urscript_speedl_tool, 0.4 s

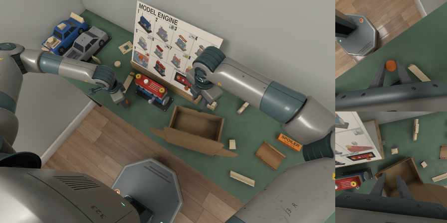R 85 657 283, 0 100 0, 59 0 -80, 38. L -287 826 363, 0 100 0, -50 0 87, 39. Base. Camera 1698, -6 94 35, 100 7 0

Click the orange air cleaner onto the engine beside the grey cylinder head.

speedl(in_tool([0.000, 0.000, 0.000, 0.00, 0.00, 0.00]), a=5) # right
rq_move(179) # right
speedl(in_tool([-0.149, -0.112, -0.143, 0.01, 0.00, -0.67]), a=5) # left
rq_move(198) # left
set_base([0.000, 0.000, 0.000])
